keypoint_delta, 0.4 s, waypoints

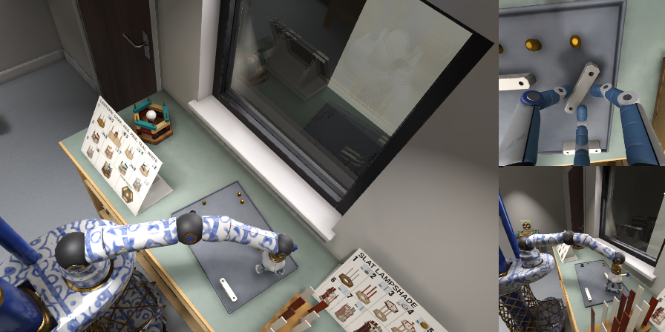R 284 1383 427, 0 100 0, -1 0 -100, 32, tips 0 -25 147, 20 12 146, -20 12 145. Base. Camera 1423, 13 83 54, 99 -15 0

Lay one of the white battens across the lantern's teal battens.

R500484500503500519502500484t500493500i506504500m492505502 B500500500
